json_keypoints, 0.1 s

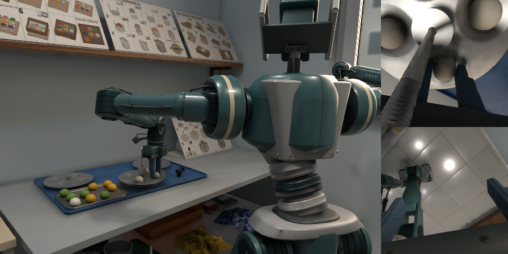R 270 -382 271, 0 0 -100, 0 -100 0, 110. L 418 340 52, 0 -1 -100, 72 -69 1, 30. Base. Camera -722 510 419, 95 -26 -15, -26 -97 2
{"right": {"points": [269.7, -381.9, 390.5, 269.6, -317.0, 270.5, 269.6, -447.0, 270.5]}, "left": {"points": [418.4, 341.5, 172.2, 436.5, 323.2, 52.3, 400.3, 357.7, 52.1]}, "base": [0.0, 0.0, 0.000]}

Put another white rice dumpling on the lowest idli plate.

{"right": {"points": [269.5, -382.0, 390.5, 269.4, -317.0, 270.5, 269.4, -447.0, 270.5]}, "left": {"points": [418.5, 341.7, 171.2, 442.1, 318.2, 51.4, 395.0, 363.1, 51.0]}}
